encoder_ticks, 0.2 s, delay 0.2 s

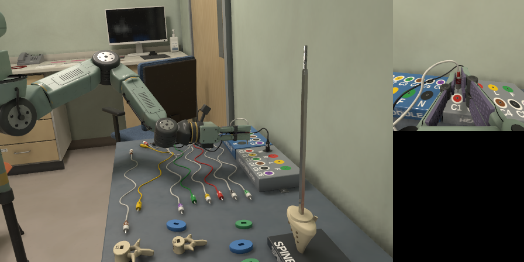R joints -46 106 116 115 1 -67 56, 905 -20 866, 99 6 -11, 6 -100 7, 11. Torso joints 566. Base. Camera 608 -1082 1221, 13 94 -30, 99 -16 -6
1520,3254,3364,3357,2061,1288,2689,11,566,0,0,2048

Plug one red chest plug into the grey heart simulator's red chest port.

1512,3241,3395,3349,2151,1309,2681,0,566,0,0,2048
